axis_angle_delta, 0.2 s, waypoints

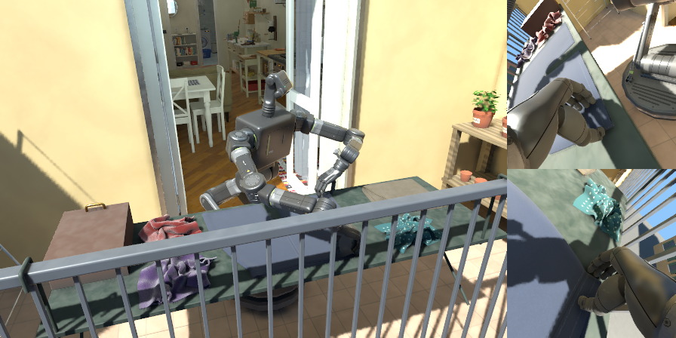R 684 -278 773, -1 0 -100, 54 84 0, 47, tips 15 16 124, 21 77 125, 4 78 125, -12 78 122, -27 80 109. L 384 44 772, 0 0 -100, 54 84 0, 46, tips 15 -16 124, 21 -77 125, 4 -78 125, -12 -78 122, -27 -81 109. Base. Camera 1211 -1289 1623, -64 65 -42, 73 69 -4

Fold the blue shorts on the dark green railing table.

right position: 0.0 0.0 -0.2; gripper: 4.7; thumb: 0.0 0.0 0.0; index: 0.0 0.0 0.1; middle: 0.0 -0.1 0.0; ring: 0.0 0.0 0.0; little: 0.0 0.0 0.0
left position: 0.0 0.0 -0.3; thumb: 0.0 -0.1 0.0; index: 0.0 0.0 0.0; middle: 0.0 0.0 0.0; ring: 0.0 0.0 0.0; little: 0.0 0.0 0.0
base: 0.0 0.0 0.0
